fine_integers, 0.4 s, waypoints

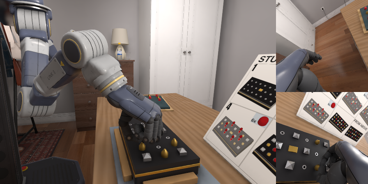R 278 -686 64, 0 0 -100, 75 -66 0, 0, tips 18 38 107, 19 51 108, 7 43 74, -10 40 65, -21 39 59. L 401 175 194, 0 -1 -100, -100 0 0, 96, tips 15 12 123, 21 -106 124, 4 -106 125, -13 -107 122, -28 -104 102. Base. Camera 108 -942 248, 51 83 -21, 85 -52 0
27797,-68639,6395,-28643,-12878,-10,0,1761,3836,10693,1945,5143,10849,668,4345,7361,-971,3979,6542,-2107,3923,5946,40138,17483,19421,22133,-22208,187,9600,1505,1200,12308,2109,-10567,12423,401,-10621,12530,-1254,-10689,12155,-2814,-10438,10222,0,0,0

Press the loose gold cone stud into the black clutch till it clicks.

27798,-68675,4261,-28641,-12880,-11,0,1898,4998,9955,2135,4048,10046,668,4346,7113,-971,4029,6342,-2107,3923,5746,40114,17551,19424,22136,-22209,195,9600,1505,1200,12308,2109,-10567,12423,401,-10621,12529,-1254,-10689,12154,-2814,-10437,10222,11,-16,2
